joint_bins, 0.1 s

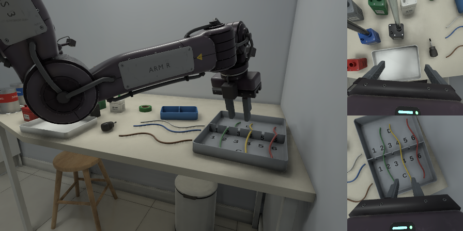R joints 15 6 33 89 -32 -85 6, 544 -449 941, 34 -10 -93, -15 -99 6, 33. L joints -7 -1 -8 122 -19 -102 26, 431 150 972, 24 0 -97, 0 -100 0, 110. Torso joints 843. Camera -18 -581 1123, 81 49 -32, 52 -85 0

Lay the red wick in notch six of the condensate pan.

123 124 122 137 133 130 136 153 128 128 128 128 128 128 128 255 128
